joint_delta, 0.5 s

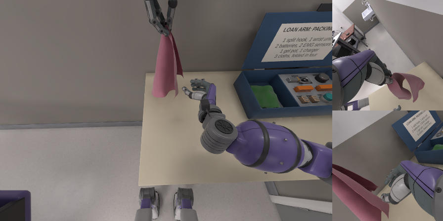R joints 54 48 -72 136 -31 -80 157, 465 -87 929, 71 59 -38, 64 -77 0, 28, tips 14 26 124, 21 68 126, 4 69 125, -13 69 122. L joints 147 -1 -113 66 113 -108 150, 522 0 1106, 1 -14 -99, 4 -99 14, 0, tips 16 -41 126, 23 -51 126, 5 -49 126, -13 -47 122. Torso joints 421. Base. Head 0 60. Camera 156 0 1285, 50 0 -87, 0 -100 0

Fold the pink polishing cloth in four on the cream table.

R542444526423550528476501t500500500i500500500m500500499r500500500 Lt501478492i497513495m500506497r500499500 B500500500
